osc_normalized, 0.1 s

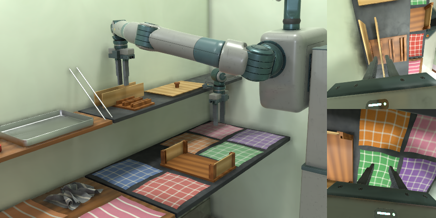R 550 -272 157, 0 0 -100, 0 -100 0, 55. L 794 197 437, 0 0 -100, -100 -2 0, 30. Base. Camera -551 1476 816, 63 -73 -27, -77 -64 -4

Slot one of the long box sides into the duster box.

[0.000, 0.000, 0.000, 0.000, 0.000, 0.000, 0.14, 0.001, 0.002, -0.019, 0.000, 0.000, 0.000, 0.53, 0.000, 0.000, 0.000]
